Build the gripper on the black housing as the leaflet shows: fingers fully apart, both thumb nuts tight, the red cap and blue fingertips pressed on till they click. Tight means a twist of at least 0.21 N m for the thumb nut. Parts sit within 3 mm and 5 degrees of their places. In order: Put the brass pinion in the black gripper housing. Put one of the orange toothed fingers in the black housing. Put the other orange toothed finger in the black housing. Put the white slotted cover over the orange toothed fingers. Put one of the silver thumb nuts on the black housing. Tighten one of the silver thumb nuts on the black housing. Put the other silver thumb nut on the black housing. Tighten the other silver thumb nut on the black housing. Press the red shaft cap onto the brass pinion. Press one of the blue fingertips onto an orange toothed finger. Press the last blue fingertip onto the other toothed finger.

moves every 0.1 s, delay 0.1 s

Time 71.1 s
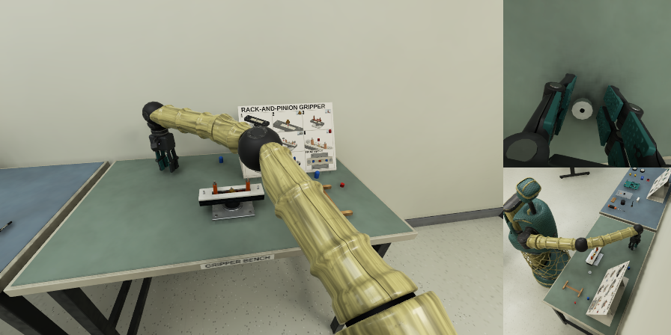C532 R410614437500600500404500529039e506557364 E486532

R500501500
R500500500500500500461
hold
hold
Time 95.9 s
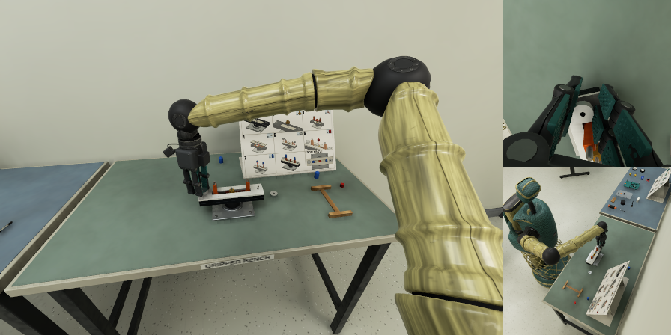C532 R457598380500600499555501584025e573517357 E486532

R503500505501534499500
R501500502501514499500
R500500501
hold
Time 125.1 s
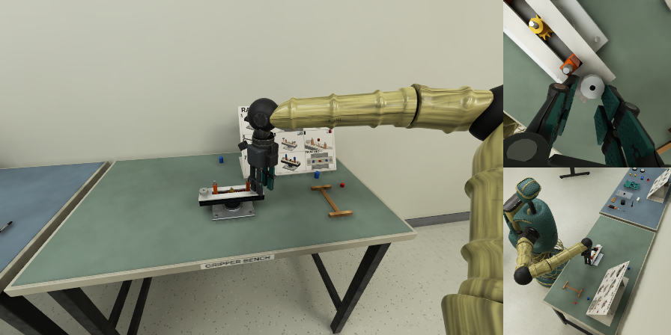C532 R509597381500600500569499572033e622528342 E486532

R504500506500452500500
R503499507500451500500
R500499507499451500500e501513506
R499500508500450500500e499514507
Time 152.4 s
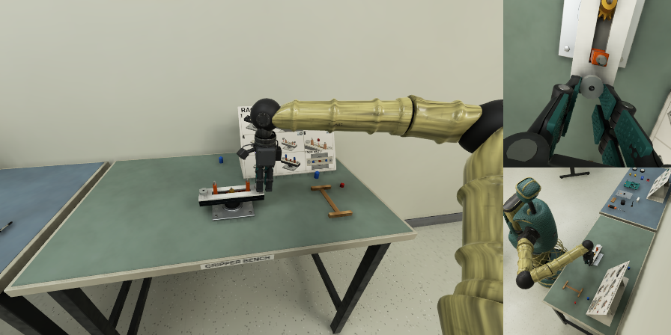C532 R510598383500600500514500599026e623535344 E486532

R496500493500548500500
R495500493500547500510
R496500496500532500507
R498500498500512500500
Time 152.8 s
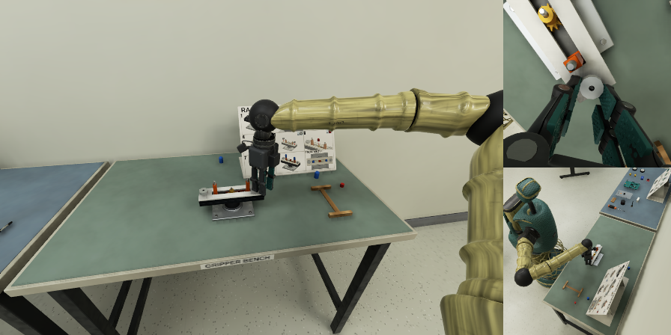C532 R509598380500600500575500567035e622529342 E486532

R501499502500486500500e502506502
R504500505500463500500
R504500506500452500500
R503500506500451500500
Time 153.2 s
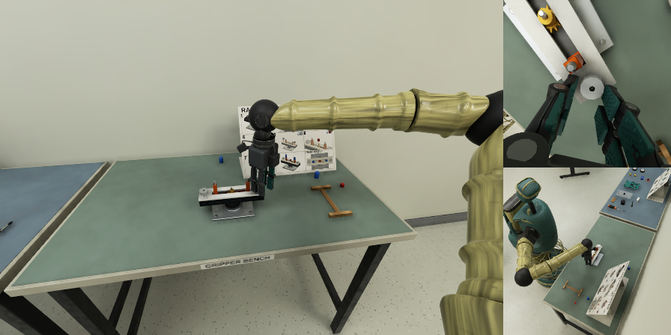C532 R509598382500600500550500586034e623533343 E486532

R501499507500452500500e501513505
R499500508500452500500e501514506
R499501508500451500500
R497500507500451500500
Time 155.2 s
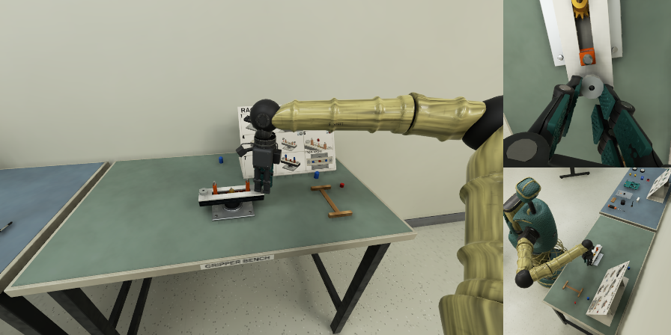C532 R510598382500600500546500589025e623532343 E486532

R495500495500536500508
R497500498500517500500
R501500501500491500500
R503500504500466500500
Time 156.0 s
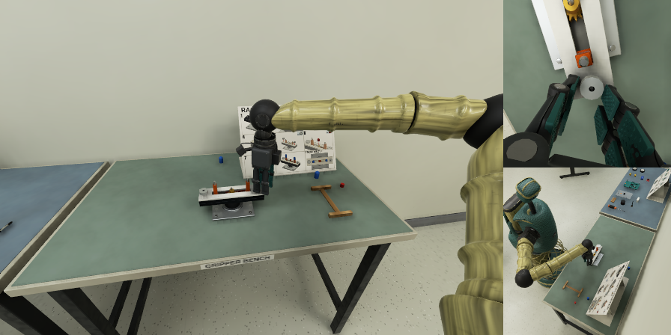C532 R510598383500600501519499598033e623535344 E486532

R499500507499452500500e499510505
R497500507500451500500e498510506
R496500507500450500500e496509507
R495500506500450500500e494508507
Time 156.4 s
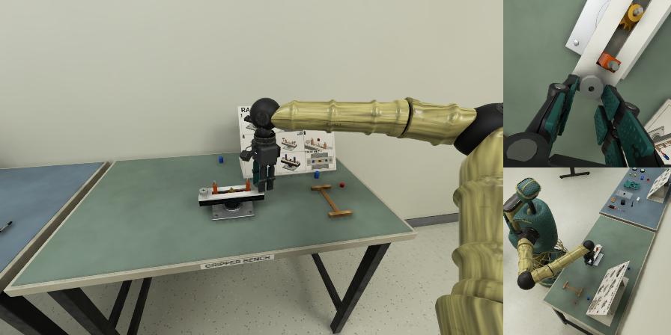C532 R509598386500600500447500585033e622540347 E486532

R494500505500451500488e494509507
R495500503500462500500
R497500501500481500500
R500500499501507500500
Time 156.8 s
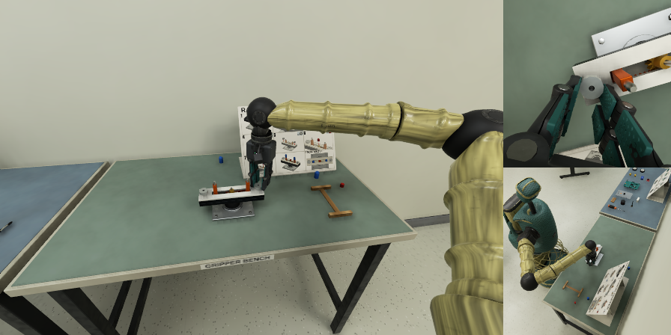C532 R507598388500600500407500537026e621542349 E486532

R504500497501532500500
R505500495500546500492
R505500494500550500500
R503500493500550500500e505493494
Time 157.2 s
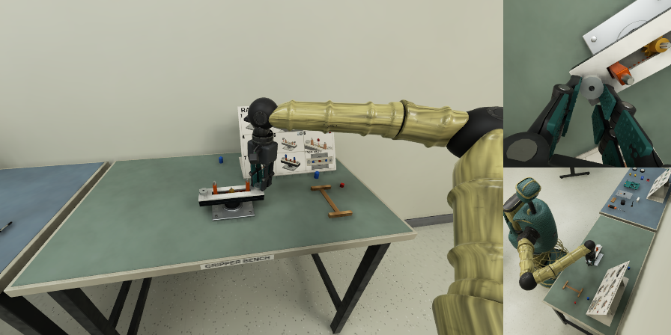C532 R509598387500600500437500577026e622539346 E486532

R502500492500549500500e503494495
R500500492500548500500e502491495
R499500492500549500500e500490496
R497500492500549500500e499489496
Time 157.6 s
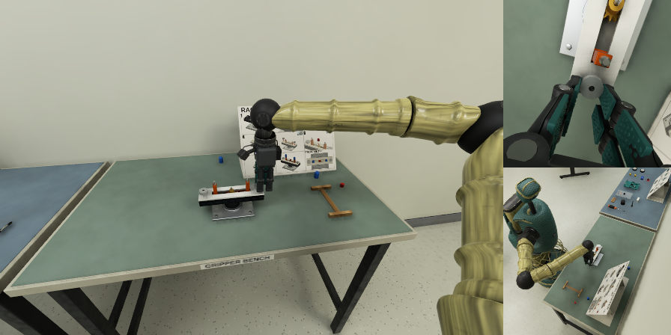C532 R510599384500600501507499600026e623535344 E486532

R496500493500548500500e498488496
R495500493500549500500e496488497
R495500495499538500500
R497500497499518500500
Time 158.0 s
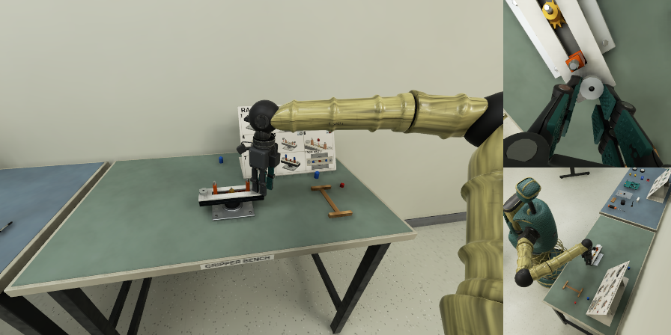C532 R509599381500600501571499570026e622530343 E486532

hold
hold
R499500499500501501510
R499500500500499500507
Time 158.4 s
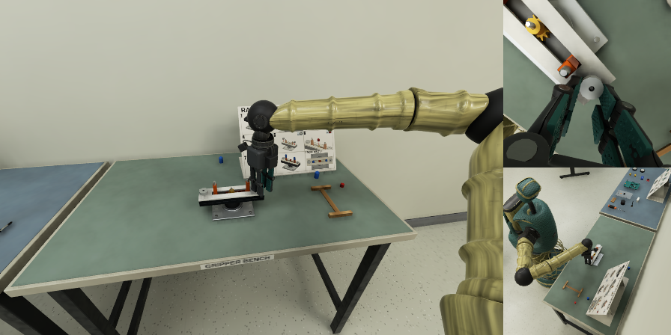C532 R508599380500600500578500563026e622530343 E486532

R501500502500481500500
R503500504500461500500
R504500506499453500500
R503500507499451500500e503515505
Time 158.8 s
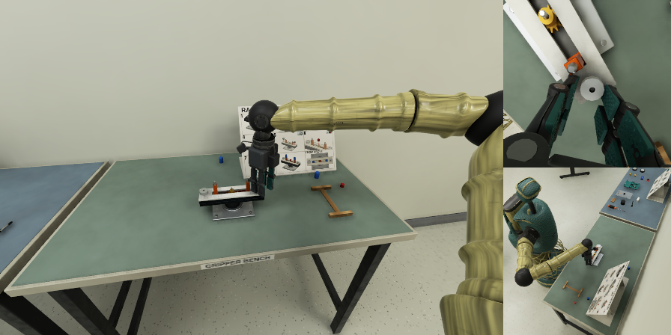C532 R509599382500600500549500587033e623533344 E486532

R501499508500451500500
R500500507500452500500
R499500507500451500500
R497500507500450500500
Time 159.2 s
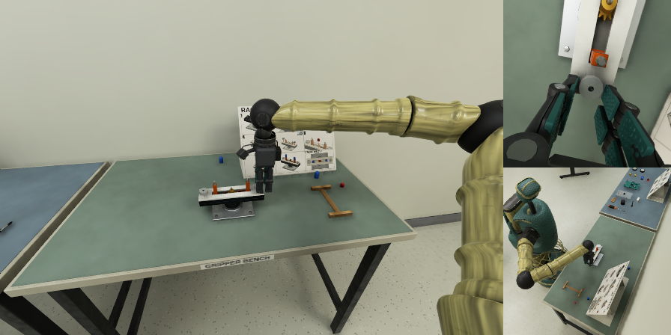C532 R510599385500600500477500597033e623538346 E486532

R495500507500450500500e496511507
R494500505500451500500e495511508
R494500504500453500500e495509507
R496499502500470500500
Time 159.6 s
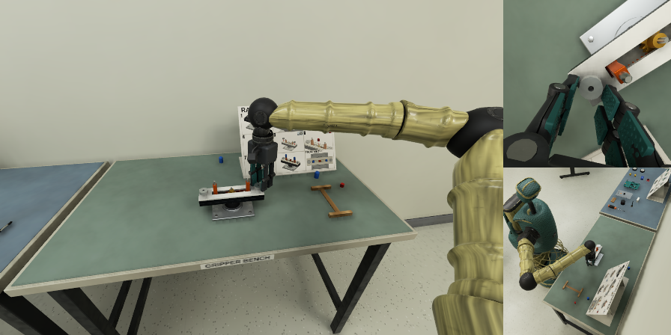C532 R508599388500600500416500554033e621542349 E486532

R498500501500489500500
hold
hold
R500500499500500500488
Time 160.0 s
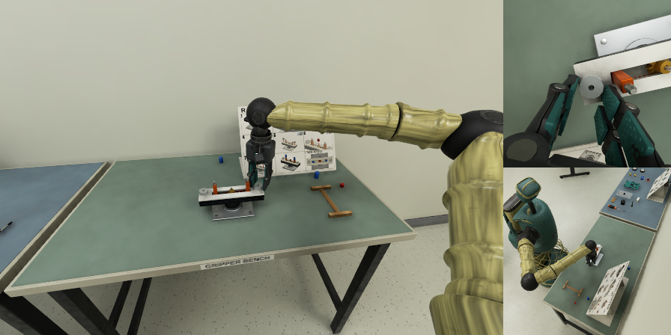C532 R507599388500600500407500538033e621543349 E486532

R500499499
hold
hold
R500499500500502500500
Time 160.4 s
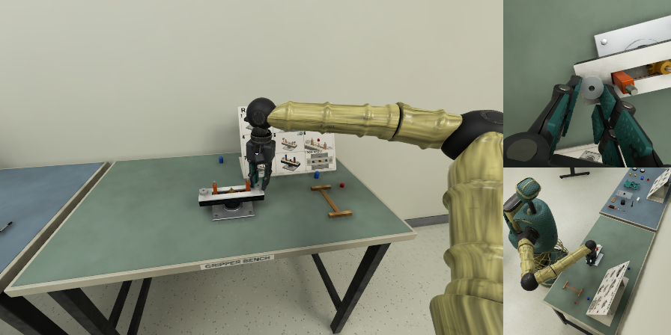C532 R507599388500600500407500538026e621543349 E486532

R501499499500514500492
R503499497501528500500
R504499496501535500500
R504499496500536500500
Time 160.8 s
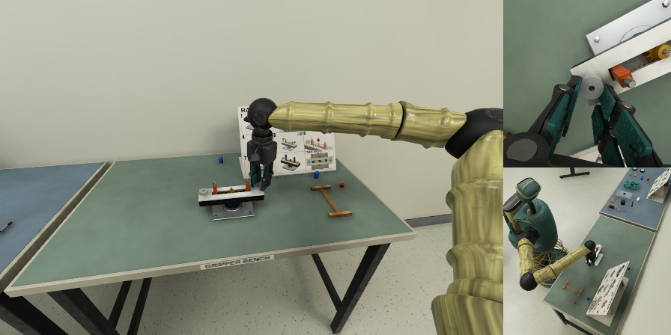C532 R509599387500600501426500567025e622540347 E486532

R503499495500536500504
R502499495500535500500e503496496
R501499495500529500500
R501499497500522500500
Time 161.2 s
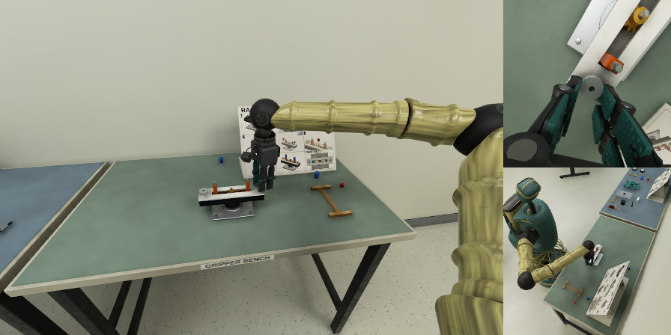C532 R510598385500600501467499594027e623538346 E486532

R501499498500515500490
R500499498500509500500
hold
hold
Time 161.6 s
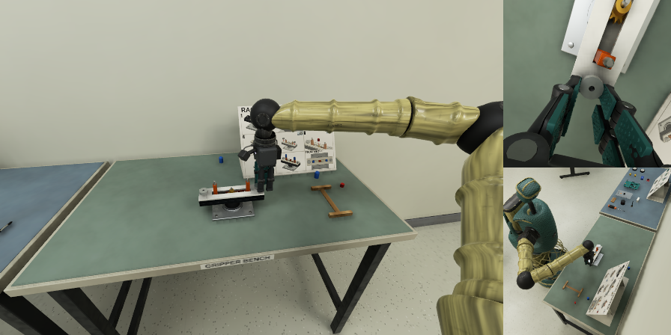C532 R510598385500600501480499598026e623537345 E486532

hold
hold
R500499498500512500500
R500499496500522500500
R499499496500522500500
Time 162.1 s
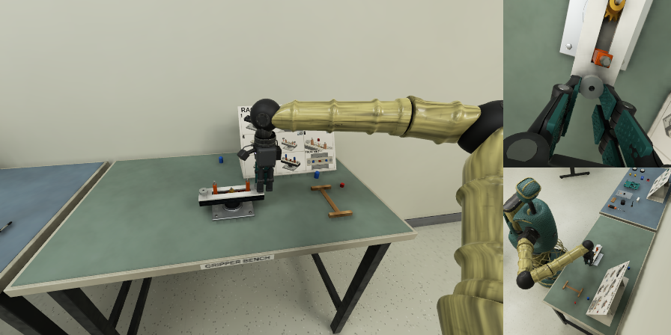C532 R510598384500600501497499600027e623536344 E486532

R499499497499518500500
R500499498500513500500
R500499498500508500500
R500499499500503501504
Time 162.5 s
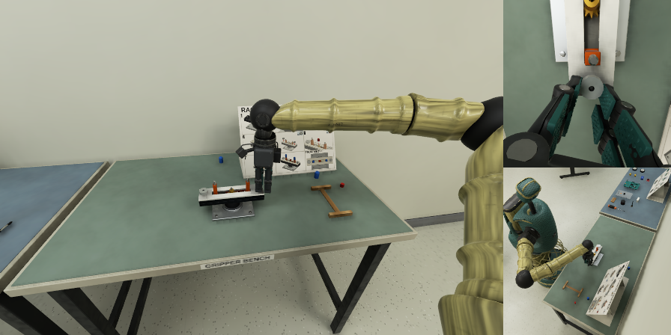C532 R510598383500600500518500598025e623534344 E486532

hold
R499499499500500500500
hold
hold
hold
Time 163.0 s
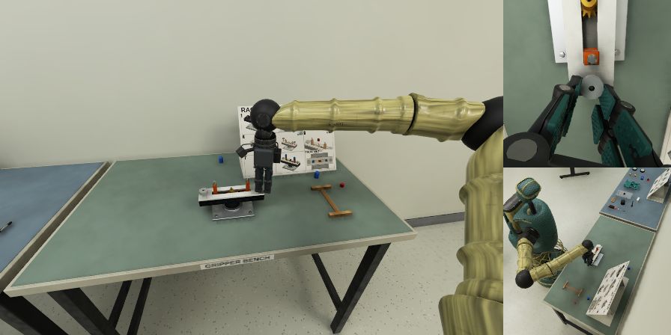C532 R510598383500600500518500598025e623534344 E486532

R499499498500510500500e501501500
R498499496500520500500
R499499496500522500500
R499499497500519500500
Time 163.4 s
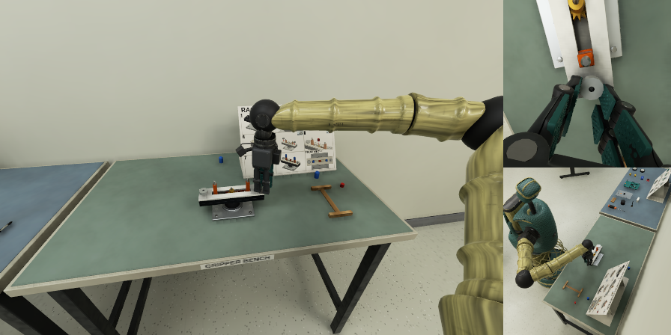C532 R510598382500600500539500592026e623533343 E486532

R499499498500513500500
R499499498500506500490
R499499499500504500500
hold
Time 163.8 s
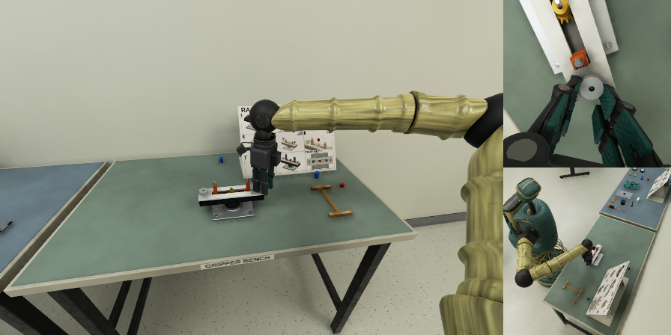C532 R509598382500600500549500587026e623532343 E486532

R499499499500503500500
R500499499500503500500
hold
R500499499500502500500
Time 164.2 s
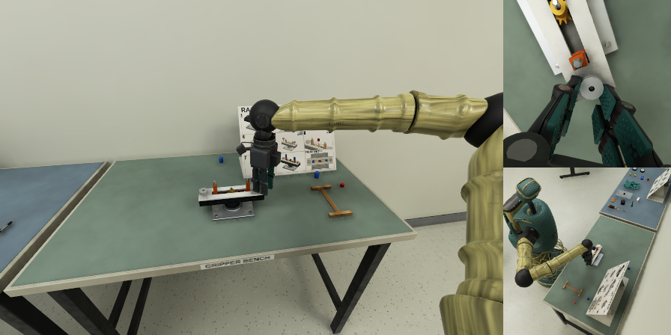C532 R509598381500600500551500586026e623532343 E486532

hold
hold
R500499499500501500510
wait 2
R499500500500501500500
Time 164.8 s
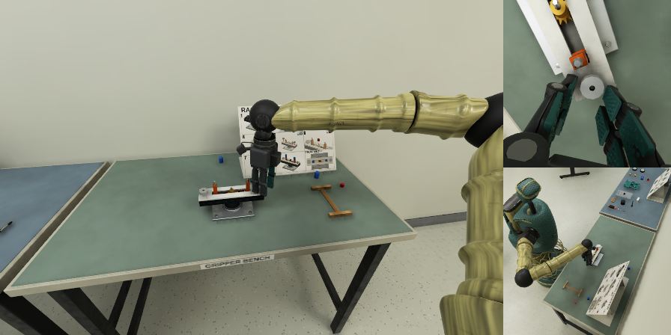C532 R509598381500600500551500586036e623532343 E486532

R499496500
R500490500
R503482501501502500500
R508474502503505501500
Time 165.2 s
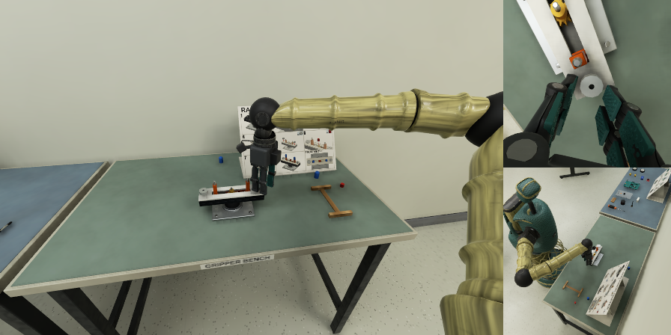C532 R510595382500600501552499585036e623530342 E486532

R515476505506508502503e517497486
R523488508509512502500e524504483
R528499510510515502503e527508481
R529503510510515502500
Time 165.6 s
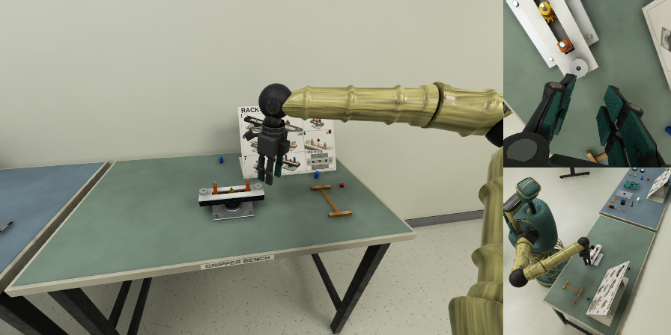C532 R518588384498599511565493576042e633531335 E486532

R528504509511515503503
R528505509511515503500
R530506510511515502503
R529505510511515502500
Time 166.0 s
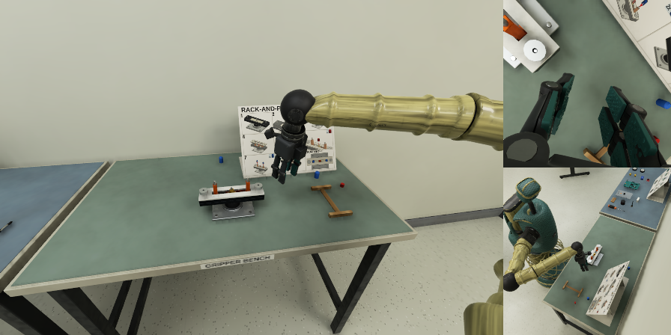C532 R531590389498596527581485557047e644536326 E486532

R528505509511515502500
R528504509511516502503
R529505510511516502505
R529505510511515502500e518519486
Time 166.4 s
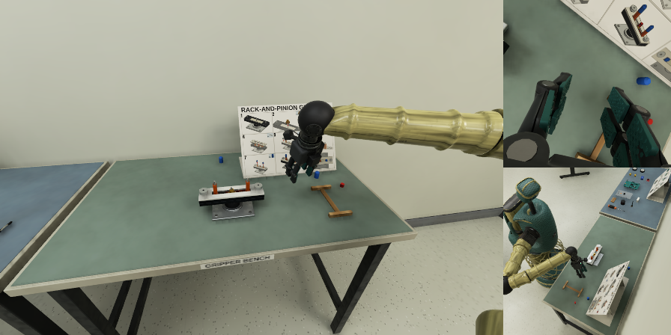C532 R544592393503590543593481533053e653542319 E486532

R529505509511515502503
R529505510511515502500
R529505509511515502500
R529505509511515502500
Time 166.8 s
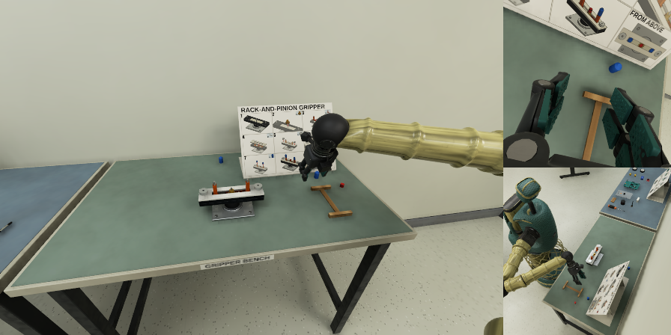C532 R557595398511582555598481508056e660551312 E486532

R529505510511516502500
R528505509511516502500
R528504509511515502500
R529504509511515502500
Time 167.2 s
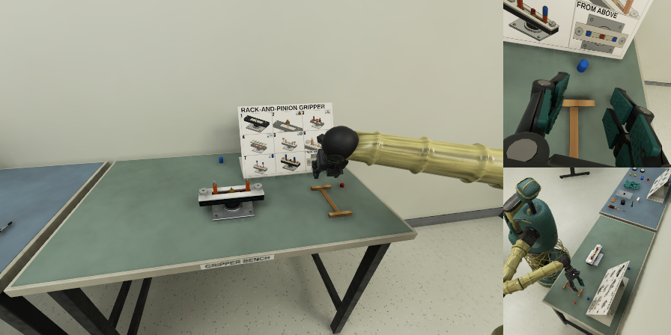C532 R571597402523573564597486481056e664557308 E486532

R529505509511515502500
R528505509511515502500
R526505508510514502500
R521505507508512502500
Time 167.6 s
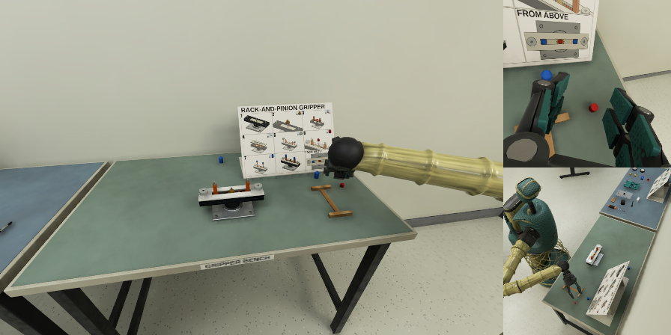C532 R584599406535563569591495458056e666562304 E486532

R515505505506508501500
R508506502504505500500
R504505500
R500503500
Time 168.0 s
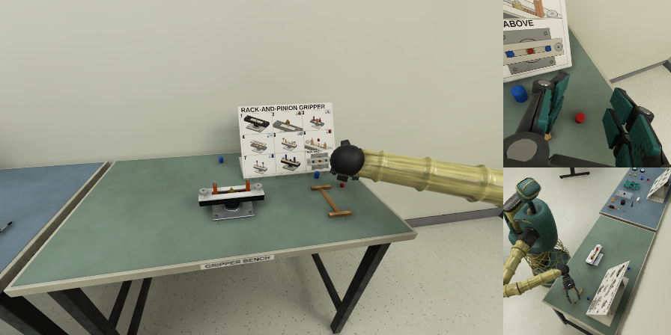C532 R590602408542558569585500448056e667564304 E486532

hold
hold
R500499500
hold
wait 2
